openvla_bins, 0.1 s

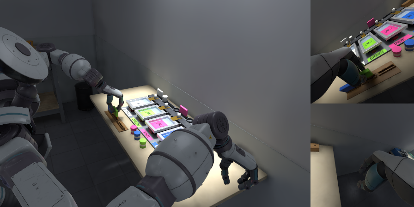R 276 270 758, -4 88 47, 97 14 -19, 26, tips 21 35 153, 34 81 154, 9 81 154. L -247 36 1360, -4 88 47, -86 21 -46, 9, tips 22 -42 153, 31 -70 155, 6 -72 154. Base. Camera 1616, 4 -88 -46

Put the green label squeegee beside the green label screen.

128 128 128 128 128 128 56 128 128 128 128 128 128 128 128 128 140 118 127 128 128 128 0 128 128 128 128 128 128 128 128 128 128 128 128
